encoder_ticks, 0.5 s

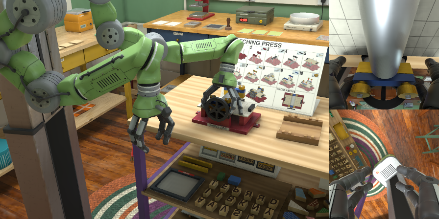R joints -3 -53 83 87 108 161 -118, 342 -192 196, 0 0 -100, -65 -76 0, 48, tips 18 -32 146, 18 32 147, -18 32 146, -18 -32 147. L joints 22 6 48 37 147 139 -90, 486 275 86, -13 -39 -91, 95 -32 0, 126, tips 19 84 141, 18 -80 142, -18 -53 146, -18 54 146. Torso joints 820. Base. Camera 594 -1029 715, -22 87 -43, 97 23 -4
2011,1445,2992,3039,3273,3883,705,48,18,-32,146,18,32,147,-18,32,146,-18,-32,147,2304,2121,2598,2472,3715,3626,1021,126,19,84,141,18,-80,142,-18,-53,146,-18,54,146,820,0,0,2048

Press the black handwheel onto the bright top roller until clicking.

2006,1447,2993,3035,3271,3884,708,48,18,-32,146,18,32,147,-18,32,146,-18,-32,147,2314,2142,2585,2457,3716,3622,1012,126,19,84,141,18,-79,142,-18,-1,135,-18,1,135,820,0,0,2048
